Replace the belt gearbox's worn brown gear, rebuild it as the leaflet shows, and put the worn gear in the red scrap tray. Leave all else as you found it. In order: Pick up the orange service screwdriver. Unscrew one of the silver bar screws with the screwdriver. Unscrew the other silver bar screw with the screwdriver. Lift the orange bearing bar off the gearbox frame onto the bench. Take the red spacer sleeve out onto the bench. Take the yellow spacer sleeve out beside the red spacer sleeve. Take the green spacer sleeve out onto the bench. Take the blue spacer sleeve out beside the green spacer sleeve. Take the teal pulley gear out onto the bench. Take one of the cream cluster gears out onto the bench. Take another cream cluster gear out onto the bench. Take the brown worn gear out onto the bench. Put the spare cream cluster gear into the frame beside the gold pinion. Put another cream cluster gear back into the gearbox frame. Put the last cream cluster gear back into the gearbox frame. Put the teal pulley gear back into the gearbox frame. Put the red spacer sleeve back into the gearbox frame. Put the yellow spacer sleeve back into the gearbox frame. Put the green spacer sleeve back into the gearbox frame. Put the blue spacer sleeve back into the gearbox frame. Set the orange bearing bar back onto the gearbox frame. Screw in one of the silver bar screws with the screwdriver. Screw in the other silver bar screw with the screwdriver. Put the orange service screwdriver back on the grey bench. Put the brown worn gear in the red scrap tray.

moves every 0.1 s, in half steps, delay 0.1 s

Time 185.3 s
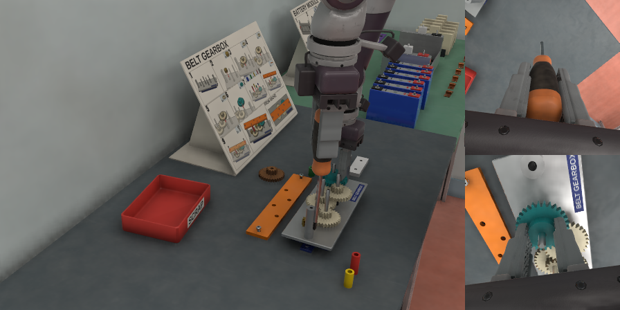C528 R562656514500600500586500448029e589534515 L537594427500600500509500400030e593496432

hold
hold
hold
R504498501
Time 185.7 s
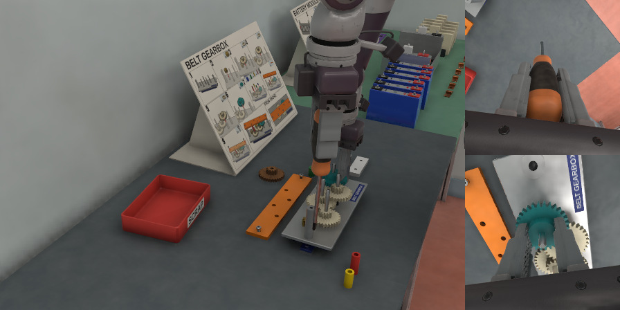C528 R562656514500600500586500448029e589534515 L536594427500600500509500400030e593496432

hold
R502498501500500500514
hold
hold
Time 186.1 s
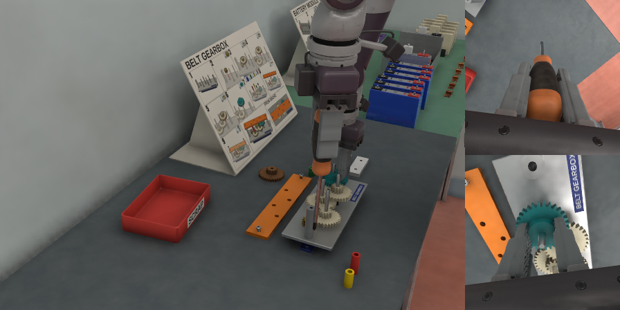C528 R562656514500600500586500448029e589534515 L537594427500600500509500400030e593496432

hold
R504486501
R504456501
R505438486
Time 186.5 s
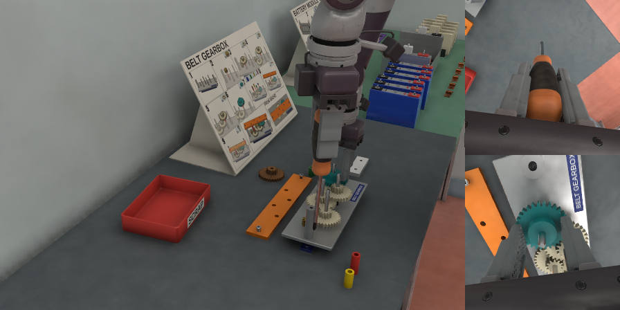C528 R562655514500600500586500448043e589533515 L537594427500600500509500400030e593496432

R504448452500498500500
R505468418
R504486401500496500500
R505496392498496499500
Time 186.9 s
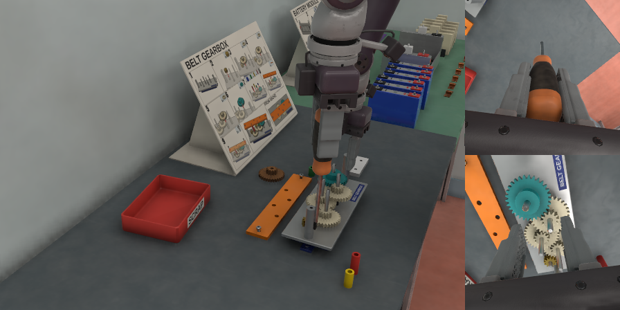C528 R562644504500600501586501449043e594525509 L537594427500600500509500400030e593496432

R505500390498496499500
R508500392498496499500
R508498392497496501500
R507504394497496501500
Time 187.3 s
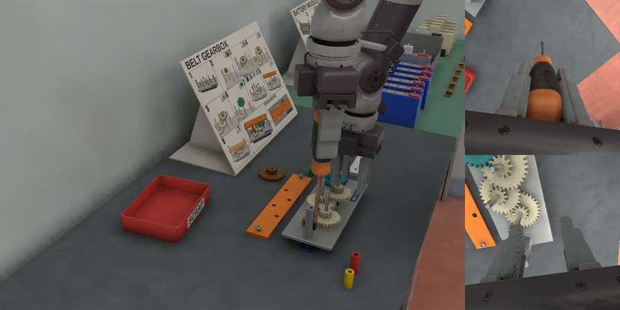C528 R563644480500600501588500452043e596527493 L537594427500600500509500400030e593496432

R506522398497496501500
R505542414
R504560447
R503558478497498501500
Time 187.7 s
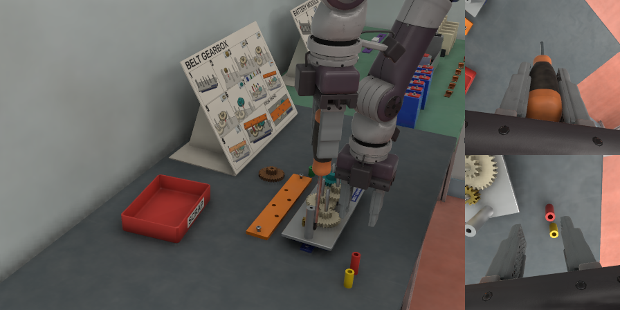C528 R564649459500600501589500454043e598535480 L537594427500600500509500400030e593496432

R502532494
R503508499
hold
hold
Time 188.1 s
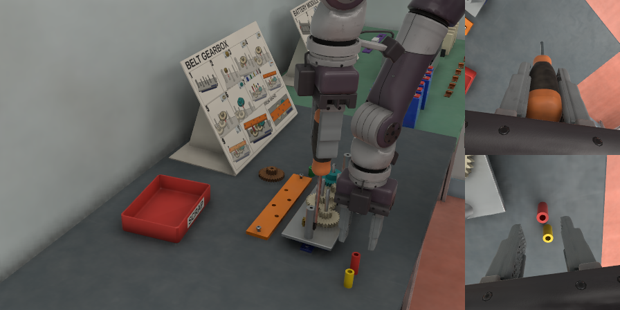C528 R564657456500600500589500455043e596542478 L537594427500600500509500400030e593496432

R503524502500500500486
R503548502
R503552502
R503542502
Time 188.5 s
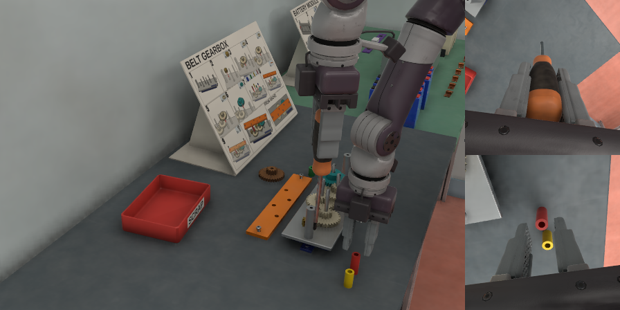C528 R564662456500600500589500455029e595546477 L537594427500600500509500400030e593496432

R503524502
hold
hold
hold
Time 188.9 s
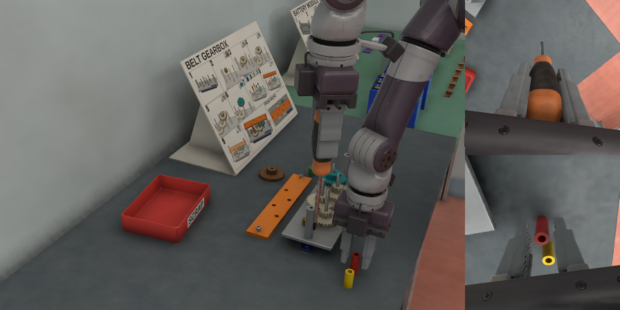C528 R564669456500600500589500455029e594551476 L537594427500600500509500400030e593496432

R502498501500500500471
hold
hold
hold
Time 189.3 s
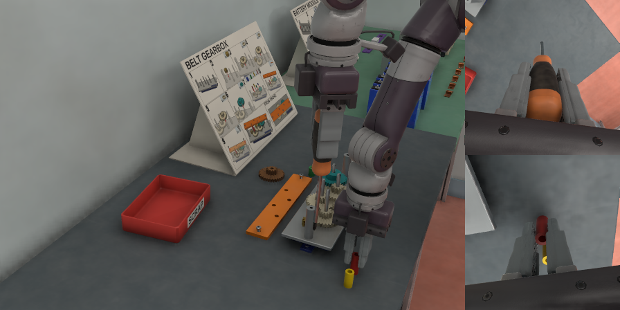C528 R564668456500600500589500455015e594551476 L537594427500600500509500400030e593496432

R503494502
R502468501
R502436501
R503412502
R504402505
